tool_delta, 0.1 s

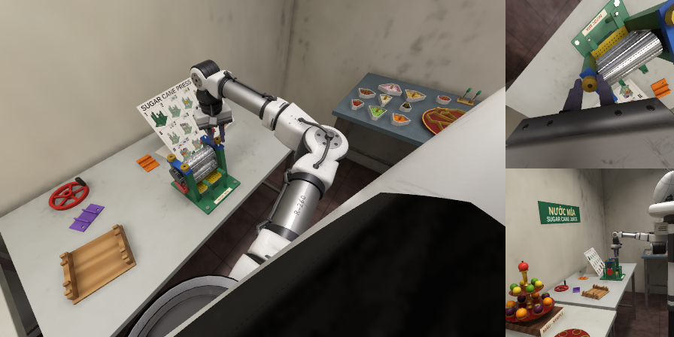R -126 450 532, 0 100 0, -91 0 -42, 26. Base. Head -34 49. Camera 666, 0 75 66, 100 0 0

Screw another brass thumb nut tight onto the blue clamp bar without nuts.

R500500507500500500474 B500500500
